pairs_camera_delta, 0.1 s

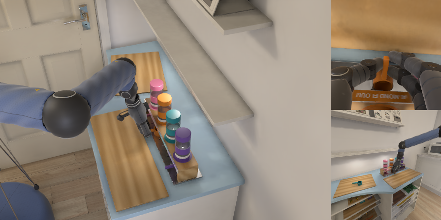R -82 90 1580, 23 65 72, -35 -64 68, 4, tips 0 -14 176, 15 13 178, -15 12 178. Camera 1152, -1 -75 -66

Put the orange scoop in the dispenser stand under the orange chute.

position x=+11 y=-1 z=+3 rotation rx=+0.1 ry=+0.1 rz=-0.1 grip=-4 thumb thumb_x=+0 thumb_y=+18 thumb_z=-8 index index_x=+0 index_y=-13 index_z=-5 middle middle_x=+0 middle_y=-15 middle_z=-6
